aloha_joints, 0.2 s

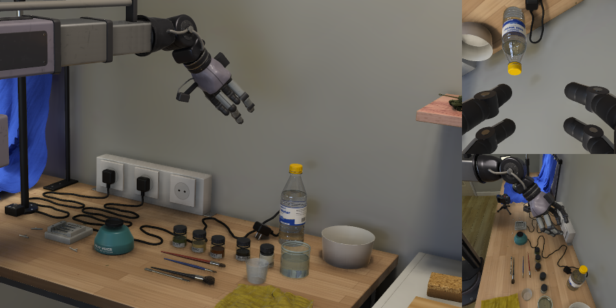R joints -72 110 95 -16 -49 -60, 352 792 338, 39 57 -73, -77 63 8, 47, tips 18 -32 147, 18 31 146, -18 31 146, -18 -31 146. Torso joints 918. Camera 957 -844 700, -34 90 -26, 93 36 4
[-1.265, 0.110, 0.095, -0.271, -0.853, -1.054, 0.37, 0.018, -0.032, 0.147, 0.018, 0.031, 0.146, -0.018, 0.031, 0.146, -0.018, -0.031, 0.146, 0.918]

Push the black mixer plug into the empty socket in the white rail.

[-1.265, 0.110, 0.095, -0.271, -0.854, -1.054, 0.38, 0.018, -0.032, 0.147, 0.018, 0.032, 0.147, -0.018, 0.032, 0.147, -0.018, -0.032, 0.147, 0.894]
